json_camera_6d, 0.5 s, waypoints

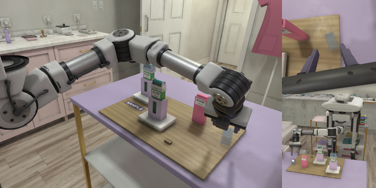R 265 98 616, 31 49 81, 82 29 -49, 53. Camera 453, 1 -89 -45
{"arm": {"position": [0.265, 0.098, 0.616], "rotation": [0.478, -0.820, 0.316, 0.821, 0.288, -0.493], "gripper": 0.053}}

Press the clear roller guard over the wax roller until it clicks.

{"arm": {"position": [0.275, 0.113, 0.615], "rotation": [0.383, -0.859, 0.339, 0.875, 0.221, -0.430], "gripper": 0.053}}
